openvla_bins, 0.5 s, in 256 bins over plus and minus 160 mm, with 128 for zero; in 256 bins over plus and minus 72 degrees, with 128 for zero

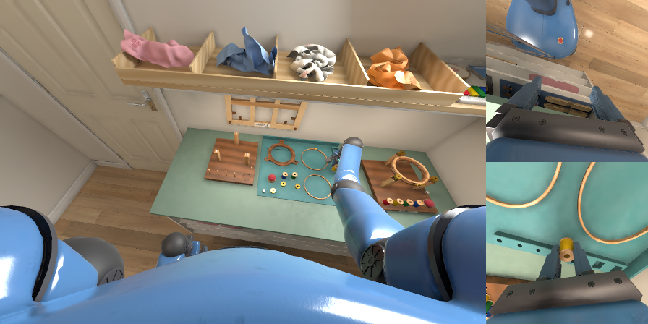R 539 29 935, 16 48 86, -39 -77 50, 26. L -212 381 693, 0 55 84, -100 0 0, 94. Base. Camera 1665, 0 -55 -84

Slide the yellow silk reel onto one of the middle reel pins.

46 118 105 128 113 104 47 128 128 128 128 128 128 255 128 128 128
